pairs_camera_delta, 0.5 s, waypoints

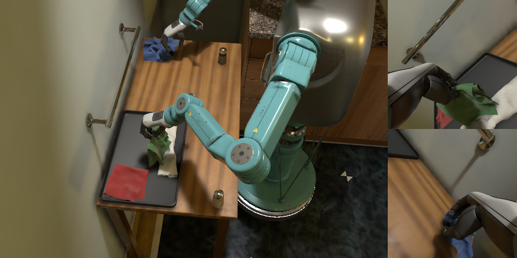R -89 -364 1527, 0 59 81, -99 9 -7, 32, tips 15 24 124, 21 70 125, 4 70 125. L -140 18 1190, -13 58 80, 99 15 5, 0, tips 16 -40 124, 24 -54 125, 4 -54 125. Base. Camera 1107, 0 -59 -81

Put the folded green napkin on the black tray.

R: position x=+0 y=+0 z=+0 grip=+1 thumb thumb_x=+0 thumb_y=+0 thumb_z=+0 index index_x=+0 index_y=+0 index_z=+0 middle middle_x=+0 middle_y=+0 middle_z=+0 | L: position x=-102 y=+30 z=+56 rotation rx=+0.4 ry=-0.1 rz=+0.1 thumb thumb_x=+2 thumb_y=-24 thumb_z=-11 index index_x=-4 index_y=+16 index_z=-7 middle middle_x=+1 middle_y=+7 middle_z=-4 | base forward=+0 left=+0 turn_left=+0.0
